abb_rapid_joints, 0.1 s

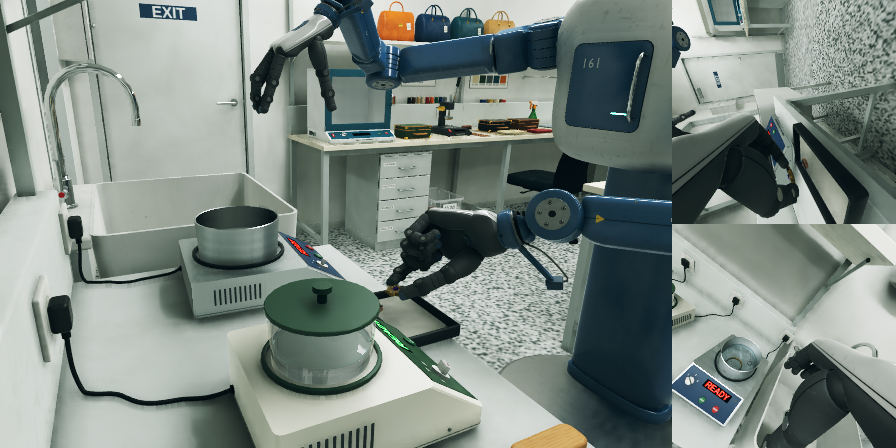R joints 74 54 -57 108 -121 87 -134, 775 -306 356, 0 0 -100, 100 0 0, 136, tips 21 -15 175, 30 148 177, 6 149 178, -18 150 173, -40 147 146. L joints 42 48 -69 113 35 -23 -48, 723 73 67, 84 -13 -53, 17 99 2, 16, tips 21 -40 177, 21 -92 178, 9 -63 94, -14 -59 84, -31 -58 76. Torso joints 391. Camera 1163 706 424, -41 -86 -31, -90 43 2
T_ROB_R: MoveAbsJ [73.9,53.9,-56.6,107.9,-120.9,86.9,-134.2], vmax, fine, tool0;
T_ROB_R: g_MoveTo 136.3;
T_ROB_R: Set_thumb [21.2,-15.5,175.3];
T_ROB_R: Set_index [29.9,148.4,177.0];
T_ROB_R: Set_middle [5.6,149.1,178.0];
T_ROB_R: Set_ring [-17.8,149.7,172.7];
T_ROB_R: Set_little [-39.9,147.0,145.9];
T_ROB_L: MoveAbsJ [41.7,48.5,-68.8,112.9,34.9,-23.1,-47.7], vmax, fine, tool0;
T_ROB_L: g_MoveTo 15.9;
T_ROB_L: Set_thumb [21.3,-40.2,176.6];
T_ROB_L: Set_index [21.2,-92.4,178.4];
T_ROB_L: Set_middle [9.4,-62.6,93.5];
T_ROB_L: Set_ring [-14.3,-59.1,83.5];
T_ROB_L: Set_little [-31.0,-58.2,75.7];
Set_torso [390.9];

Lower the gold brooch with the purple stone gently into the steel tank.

T_ROB_L: MoveAbsJ [48.3,49.3,-71.9,114.1,43.5,-27.5,-47.7], vmax, fine, tool0;
T_ROB_L: g_MoveTo 0.9;
T_ROB_L: Set_thumb [21.3,-47.2,174.6];
T_ROB_L: Set_index [22.2,-85.4,176.4];
T_ROB_L: Set_middle [9.3,-62.8,94.1];
T_ROB_L: Set_ring [-14.0,-59.1,84.5];
T_ROB_L: Set_little [-30.4,-58.1,76.3];
